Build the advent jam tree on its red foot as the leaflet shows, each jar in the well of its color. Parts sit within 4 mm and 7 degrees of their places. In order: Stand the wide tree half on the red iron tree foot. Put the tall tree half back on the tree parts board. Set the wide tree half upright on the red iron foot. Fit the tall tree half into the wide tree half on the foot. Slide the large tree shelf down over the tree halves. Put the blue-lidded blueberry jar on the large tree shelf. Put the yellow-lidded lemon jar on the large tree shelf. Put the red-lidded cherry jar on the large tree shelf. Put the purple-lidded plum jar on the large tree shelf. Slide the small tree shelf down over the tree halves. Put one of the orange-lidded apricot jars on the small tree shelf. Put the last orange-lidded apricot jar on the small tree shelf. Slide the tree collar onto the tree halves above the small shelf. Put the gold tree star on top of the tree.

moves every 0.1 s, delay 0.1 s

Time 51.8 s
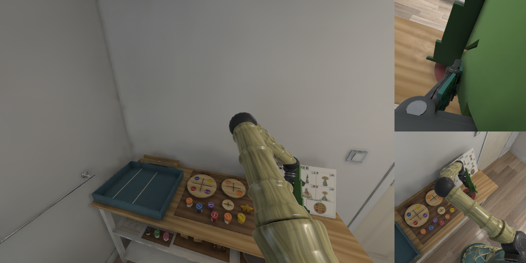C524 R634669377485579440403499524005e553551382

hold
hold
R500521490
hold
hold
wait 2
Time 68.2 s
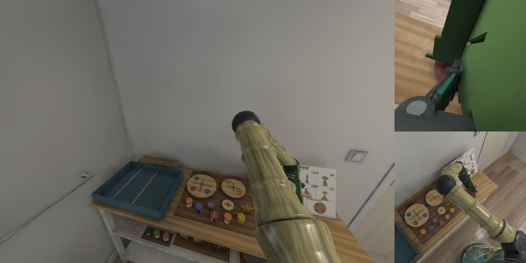C524 R634670376485579441403499524005e555549381

hold
hold
hold
hold
hold
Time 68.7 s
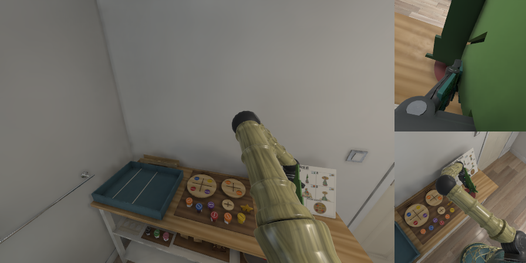C524 R634670376485579441403499524005e555549381

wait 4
R500515491
R500511491
R500504491
R500497491
R500489491
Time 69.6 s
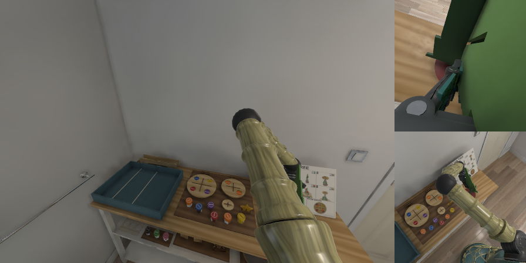C524 R633669376485582445403499524005e554546380

R500483492
R500476495e488489497
R500470498
R500466499
R500465499
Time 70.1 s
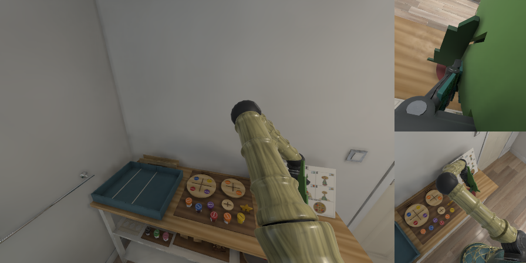C524 R633659374486584447403499524005e551537377

R500464500e488483493
R499465499e489485493
R499465500e491483492
R501467499500500500500e493482491
R507473498505500499500
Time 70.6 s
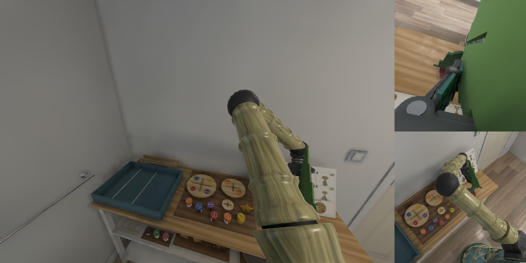C524 R633640374487584447403500524005e545526373

R514479498510501497500
R519486498513501497500
R522491498515501496500
R524495499516501496500e518475484
R525497498516500496500e522476483
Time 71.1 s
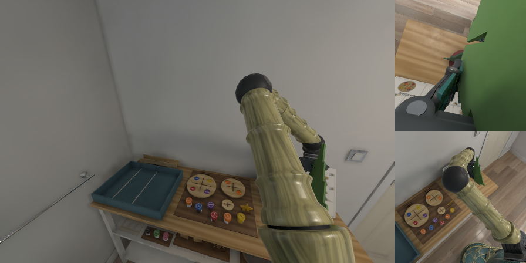C524 R642631374491594466403500526005e550513365

R529505497516500496500e531479483
R533514495514500496500e538486486
R533527494509500498500e542501495
R530537494504500499500e541515503
R527542494e538523507
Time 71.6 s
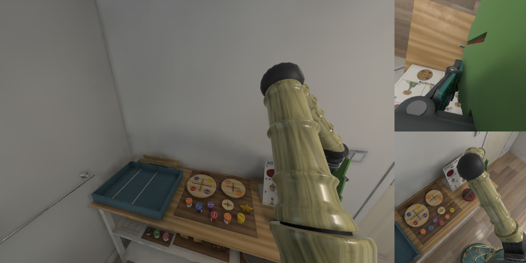C524 R657637372495599488403498526005e568505359

R524543494e536526508
R519542494e532526508
R513543495e529526507
R507541497e524525506
R501541498e521525506
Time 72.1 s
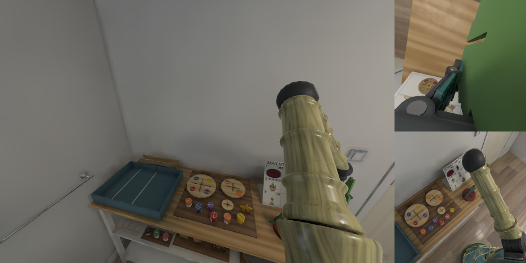C524 R669663369495599489403498526005e585518362

R499540498e520526506
R498539499e519527506
R497537499e519528506
R497534498e519527505
R497525498e517523503
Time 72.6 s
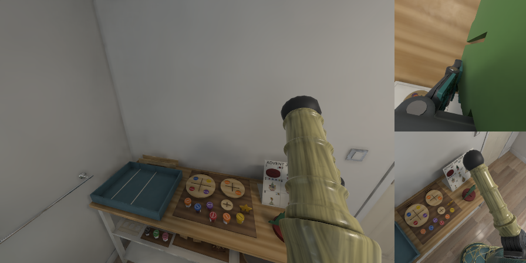C524 R667685368495599489403499526005e592531363

R497516498e513519502
R497506498e509515502
Re507513502
hold
hold
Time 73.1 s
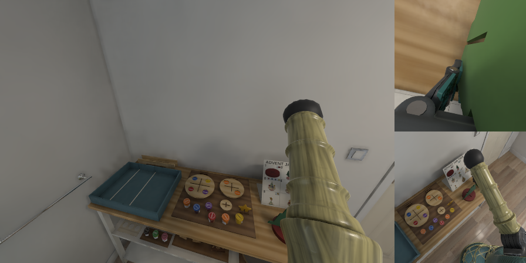C525 R664692366496599489403499526005e592534362

hold
hold
R496498499
R495498499
R496499499
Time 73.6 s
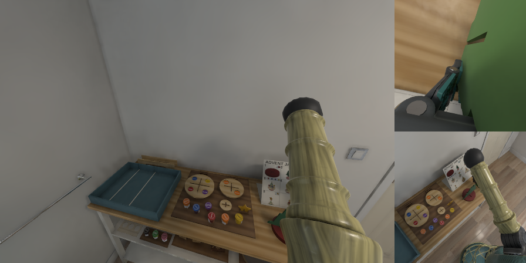C525 R662691365496599489403499526005e590532361

hold
hold
hold
R500503500
R501504501
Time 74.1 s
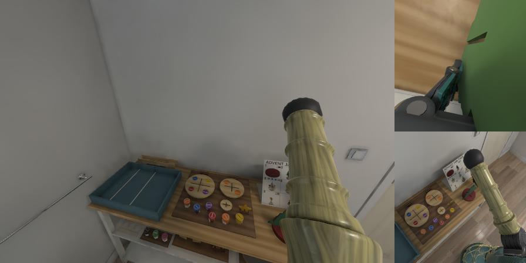C524 R663690366496599489403499526005e591532362

R502506502501499500500
R502508502
R502509501
R502507501
R501505501500499500500
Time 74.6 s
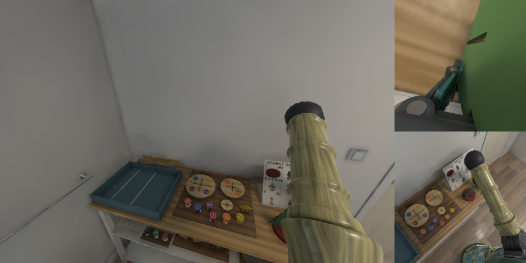C524 R666693368496599490403499525005e597536364

hold
hold
R500501499501500500510
R500501500501500500508
hold
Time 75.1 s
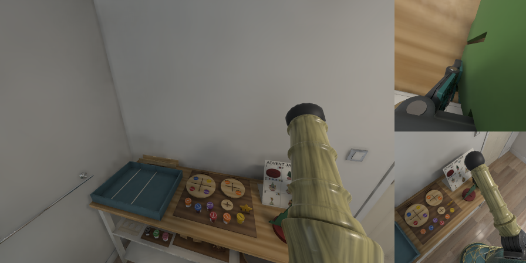C524 R668694369496599490403498524010e599537364

hold
hold
hold
hold
R499501499498500501500
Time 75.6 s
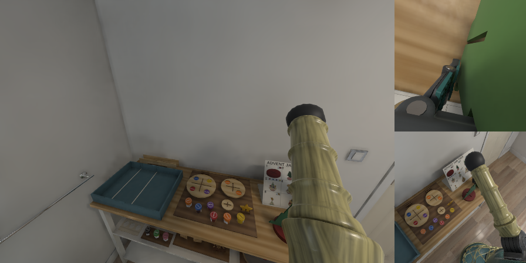C524 R669694369496599490403498524014e601538365

R499499499495500501500
R499496499491500502500
R499494499488500503500
R499492498486500503500
R499490497485500503500
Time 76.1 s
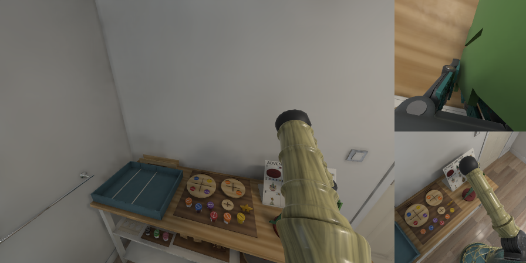C524 R669692369492597476403498525014e595544370

R498488495485500503500
R497487495485500504500e487526511
R497485494486500503500
R497485493488500503500
R497488494491500502500
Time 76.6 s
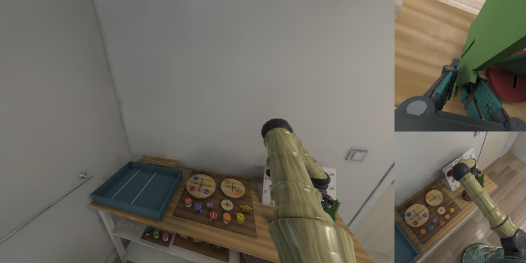C524 R667686366487586451403499525014e584556375

R497492495494500501500
hold
hold
hold
R498498499500500500486
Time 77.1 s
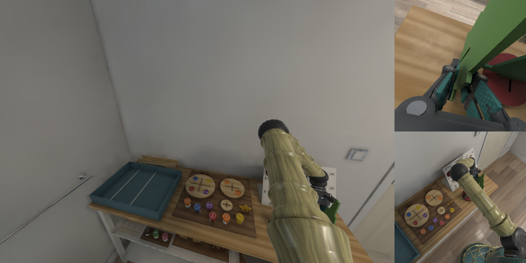C524 R665684363485582445403499525014e579557376

hold
hold
R498500499
hold
hold
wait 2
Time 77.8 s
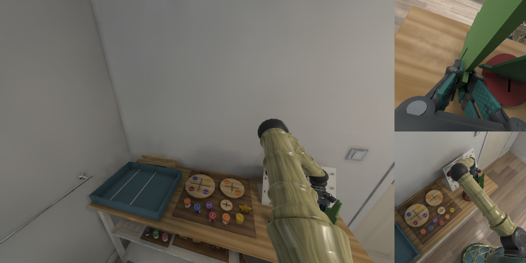C524 R664683363485582445403499525005e578557376

hold
hold
R501502500
hold
R501502499
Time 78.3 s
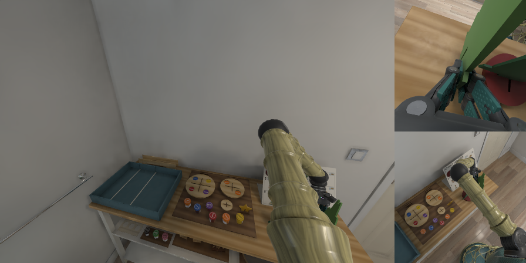C524 R665683364485582444403499525005e579557376

hold
hold
R500495499
R500486499
R500473500
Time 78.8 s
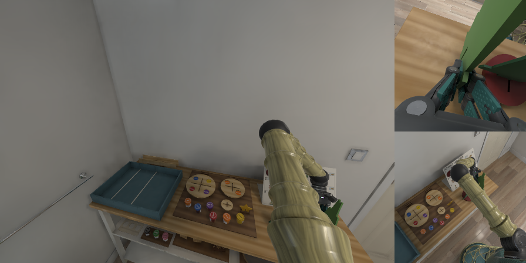C524 R667682364485582445403499525005e582557376

R499461500e498484497
R499453500e494482497
R497450499e494481496
R494449499e494481496
R491450499e493483496
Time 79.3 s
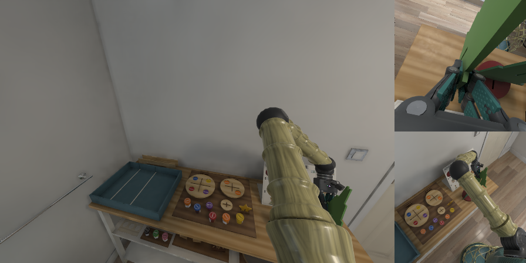C524 R665660364485582445403499525005e574544373

R486451500e492484496
R481452501e490485496
R476454503e488485496
R473457504e487487496
R471459505e487488496
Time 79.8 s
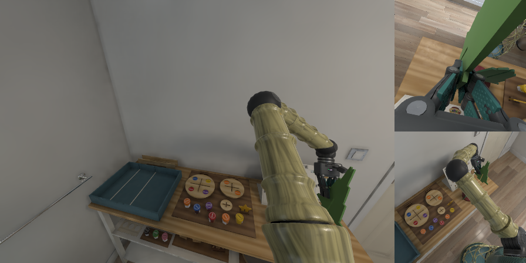C524 R656635364486582445403499525005e559528369

R471461506e487490496
R470469507e487493497
R469480507e488496498
R472492508e488500500
R477503508e489504502
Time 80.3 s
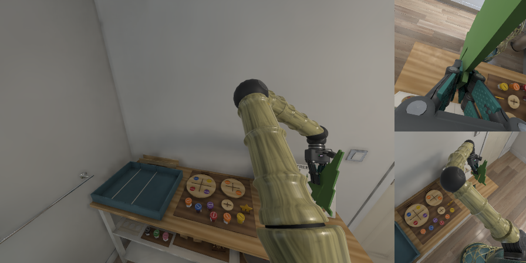C524 R643617370486582445403500524005e548517368

R482510509e488504502
R485511507e489502501
R486505503e491501500
R487500500e493500500
R490497498e498500500
